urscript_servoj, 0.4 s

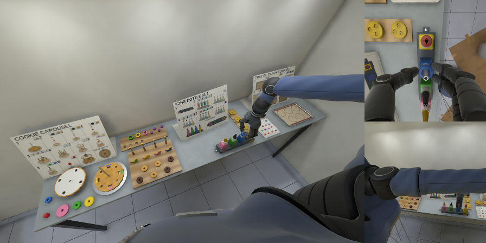R joints 91 78 -118 113 -64 -10 -61, 553 -557 118, 0 1 -100, -100 -5 -1, 30, tips 0 -27 176, 15 25 178, -15 26 178. Torso joints 875. Base. Head -15 50. Camera 138 -21 886, 61 -16 -77, -26 -97 0
servoj([1.5847, 1.3552, -2.0565, 1.9639, -1.1126, -0.1708, -1.0581])
rq_move(205)
set_thumb([0.000, -0.027, 0.176])
set_index([0.015, 0.025, 0.178])
set_middle([-0.015, 0.026, 0.178])
set_torso([0.875])
set_base([0.000, 0.000, 0.0000])
set_head([-0.2600, 0.8737])

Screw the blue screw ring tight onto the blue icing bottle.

servoj([1.5842, 1.3544, -2.0551, 1.9622, -1.1152, -0.1667, -1.0480])
rq_move(237)
set_thumb([0.000, -0.019, 0.174])
set_index([0.015, 0.017, 0.176])
set_middle([-0.015, 0.020, 0.177])
set_base([0.000, 0.000, -0.0001])
set_head([-0.2574, 0.8738])
